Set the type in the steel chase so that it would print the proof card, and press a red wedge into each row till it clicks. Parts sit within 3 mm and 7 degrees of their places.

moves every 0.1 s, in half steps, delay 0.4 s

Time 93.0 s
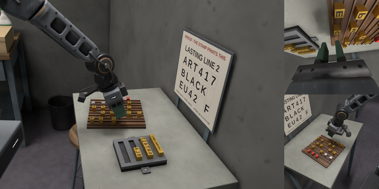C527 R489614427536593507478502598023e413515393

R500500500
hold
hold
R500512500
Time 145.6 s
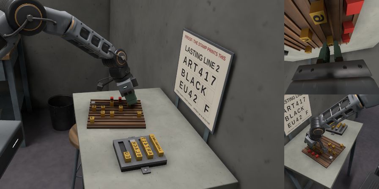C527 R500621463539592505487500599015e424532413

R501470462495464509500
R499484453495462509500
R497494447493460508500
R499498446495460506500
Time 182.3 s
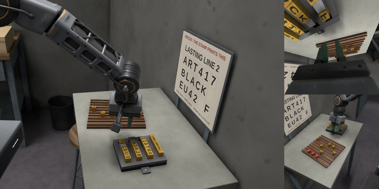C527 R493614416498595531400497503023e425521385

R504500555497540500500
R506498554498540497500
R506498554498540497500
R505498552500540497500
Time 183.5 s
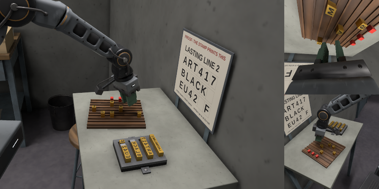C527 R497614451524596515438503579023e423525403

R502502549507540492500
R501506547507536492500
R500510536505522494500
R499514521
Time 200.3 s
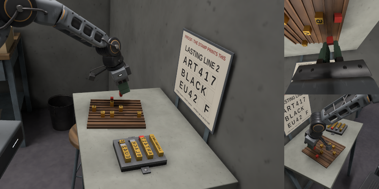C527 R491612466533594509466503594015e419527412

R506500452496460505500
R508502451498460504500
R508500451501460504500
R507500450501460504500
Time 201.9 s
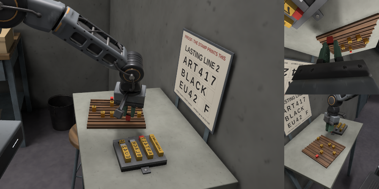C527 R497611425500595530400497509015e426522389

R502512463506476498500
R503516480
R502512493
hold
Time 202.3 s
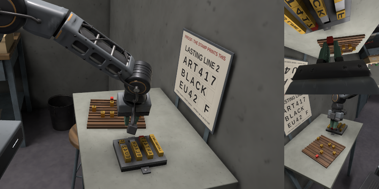C527 R498612412491593537403499478015e429524383

hold
hold
hold
R502512499
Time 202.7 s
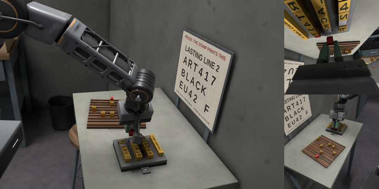C527 R498614408489592538404500471015e431525381

R503522498
R502524496
R502518496
R500514497
R502512499
R500512500
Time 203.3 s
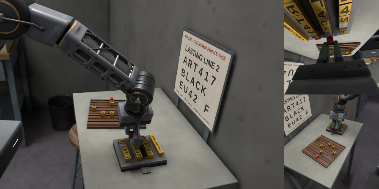C527 R499617408488592537404500471015e432527381

R500510500
hold
hold
R500504500500500500510
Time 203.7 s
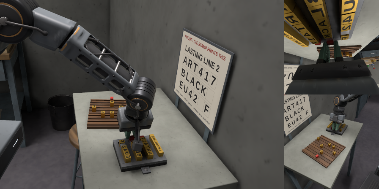C527 R499620407489592537404500471015e434528381

R500504500500500500508
hold
hold
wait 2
R500492500
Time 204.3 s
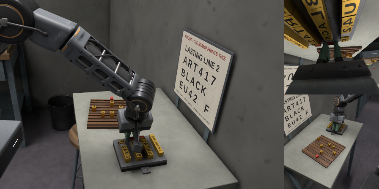C527 R499621407489592537404500471015e434528381

R498478501
R498476501
hold
R500498500
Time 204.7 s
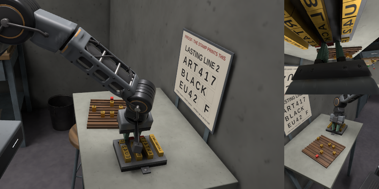C527 R499621407489592537404500471023e434528381

hold
R500498500
hold
R500500500500500500477
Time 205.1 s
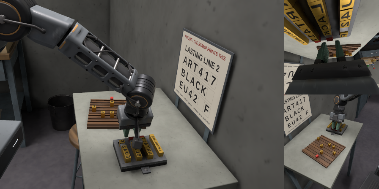C527 R499618407489592537404500471023e433527381

hold
hold
hold
hold
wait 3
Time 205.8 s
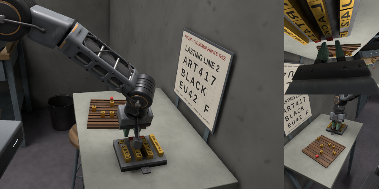C527 R499618407489592537404500471022e433527381

hold
R500508500
R500514500
hold
hold
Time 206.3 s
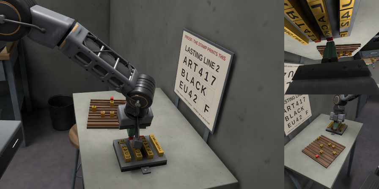C527 R499618407489592537404500471000e433527381

hold
R500512500
R500520500
R500528500
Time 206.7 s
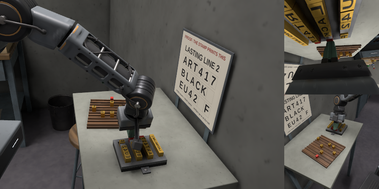C527 R499619407489592537404500471000e433527381

R501532502
R501534502
R501532502
R501520502
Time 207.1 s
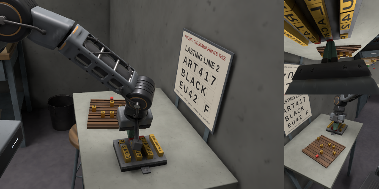C527 R498619407489592537404501471000e433527381

R501506502
R501504502
hold
hold
R499486506502500499523
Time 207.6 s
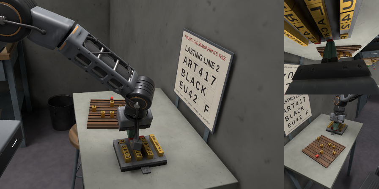C527 R498619407489592537404500471000e433528381

R497468512500502500500
R492468529496514501500
R490482543491530502500
R489494551490538503500
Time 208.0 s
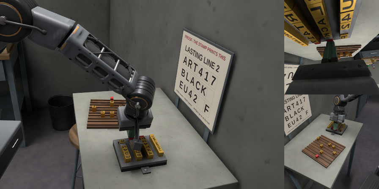C527 R499619407489592537404500471000e433528381

R489496551491538502500
R491498550491538502500
R489500549493540500500
R488502550494540502500
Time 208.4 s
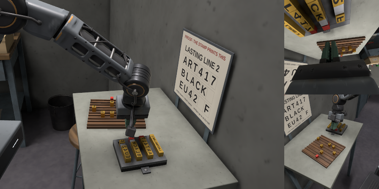C527 R497614413492593535402499481004e429524383

R488500550496540501500
R489500549494540499500
R488502547494540499500
R488502547497540500500
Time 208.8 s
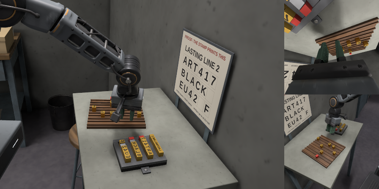C527 R495614425502596530401498514023e425522388

R489500549499540498500
R488498547498540497500
R488498547499540496500
R487500545500540497500
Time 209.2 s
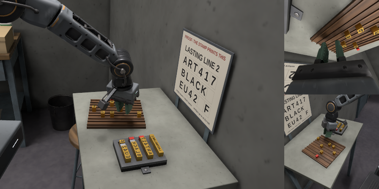C527 R492614435510597524409499542023e422521393

R487500545502540496500
R487500545502540496500
R487500545504540495500
R486500544504540495500
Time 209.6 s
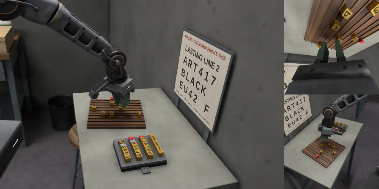C527 R490613445519596519425502566023e419520398

R486498544504540495500
R486498544505540494500
R485500542507540492500
R485504542507540492500
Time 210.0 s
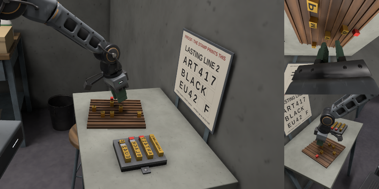C527 R487614455527595513448503585023e417521404

R486506541507536492500
R489512531505522494500
R492514519
R496510508500502500500
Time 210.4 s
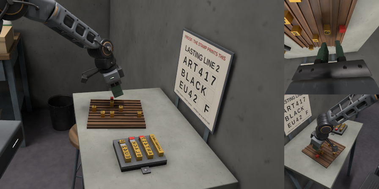C527 R484613464535593508474502597023e415523409

hold
hold
hold
hold
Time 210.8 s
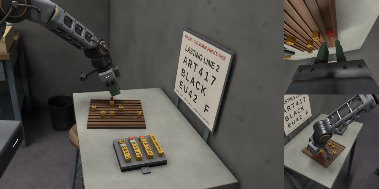C527 R482616470539592505488500599023e414525414

R500514500
R498528501
R498530501
R498520501
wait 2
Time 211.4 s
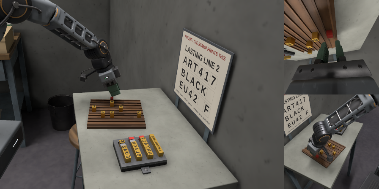C527 R482617470539592505488500599023e414526415

R500500500
hold
R500500500500500500477
hold
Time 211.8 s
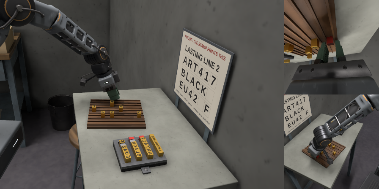C527 R482621470539592505488500599023e415528416

hold
hold
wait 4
R500482500
R500464497500498500500
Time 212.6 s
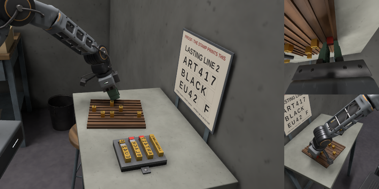C527 R482622471539592505488500599015e415528416

R501454489498484504500
R504460479495470506500
R508472468493462508500
R510484457493462508500
R511492451495462509500
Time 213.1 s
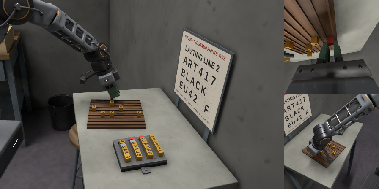C527 R482618470539592505487500599015e414526415

R509498450496460508500
R509500450496460505500
R509500450496460505500
R508500451496460505500
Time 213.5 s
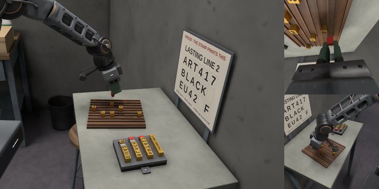C527 R483612464532594510463503593015e414522409

R507502450498460504500
R507502450500460503500
R508500448500460503500
R507500447501460504500
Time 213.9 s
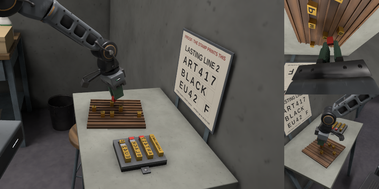C527 R485611453524596516438502579015e415519402

R507500447502458503500
R507500447503458500500
R507500447503460500500
R506500445504460502500
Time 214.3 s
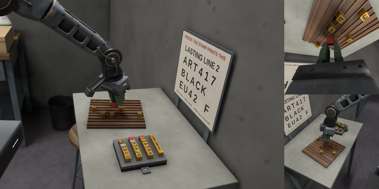C527 R486611444516596520420501560015e416518396

R506500445506460501500
R506500445507460500500
R504500446506460498500
R506500445508460497500
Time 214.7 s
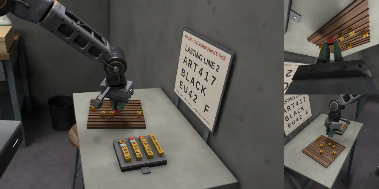C527 R488611431507596527405498531015e418518391

R507500444509462498500
R506504442509462498500
R506508445509464498500
R504512462506476498500
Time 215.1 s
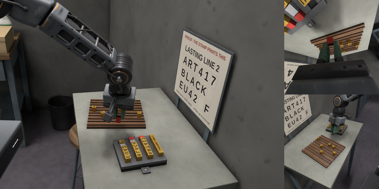C527 R489611421499595531400497506015e421518386

R503516480
hold
R502504499
hold
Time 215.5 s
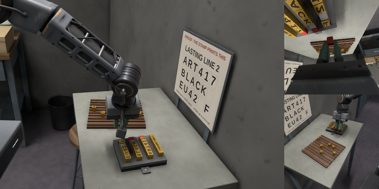C527 R490612408490592537403499474015e424520380

R500500500
hold
hold
hold
